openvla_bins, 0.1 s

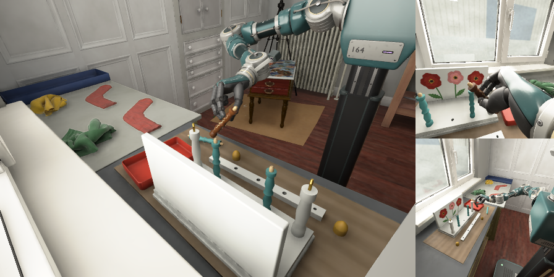R 50 -65 599, -11 96 -24, -90 -20 -39, 11, tips 14 32 124, 23 59 125, 5 56 125, -10 42 56, -22 42 51. Base. Camera 484, -5 -83 -55

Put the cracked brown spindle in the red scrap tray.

124 125 131 135 116 128 0 128 128 128 128 128 128 128 128 128 128 128 128 128 128 128 128 128 128
